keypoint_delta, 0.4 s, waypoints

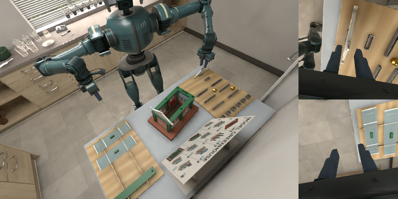R -353 548 442, 0 100 0, 61 0 -79, 40. L 308 731 797, 0 100 0, 57 0 -82, 26. Base. Camera 1641, -11 81 58, 99 13 0

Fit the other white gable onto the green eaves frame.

R500500500 L500562501500500500500500500 B500500500
